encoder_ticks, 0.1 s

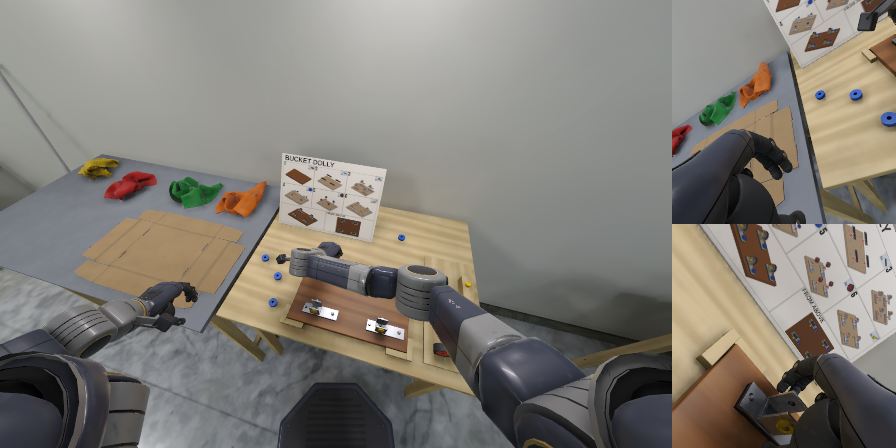R joints -15 51 -78 45 8 -79 81, 545 19 44, 0 -31 -95, 97 -21 7, 54, tips 14 12 124, 24 81 125, 6 81 125, -10 42 64, -22 40 58. L joints 106 92 -130 115 44 -19 39, 331 400 161, 0 0 -100, -100 0 0, 42, tips 15 -19 124, 23 -75 125, 6 -75 125, -10 -40 66, -22 -39 60. Torso joints 698. Base. Head 0 49. Camera 111 3 757, 66 0 -75, 0 -100 0
1878,2625,1166,2559,2139,1148,2974,54,14,12,124,24,81,125,6,81,125,-10,42,64,-22,40,58,3251,3099,565,3361,2550,1836,2492,42,15,-19,124,23,-75,125,6,-75,125,-10,-40,66,-22,-39,60,698,0,0,2048,2049,2602

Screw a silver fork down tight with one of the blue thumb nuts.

1877,2625,1166,2558,2139,1149,2973,54,14,12,124,24,82,125,6,81,125,-10,41,65,-22,40,58,3226,3063,590,3367,2527,1784,2505,42,15,-19,125,23,-75,126,6,-75,126,-10,-40,66,-22,-39,60,698,0,0,2048,2048,2601
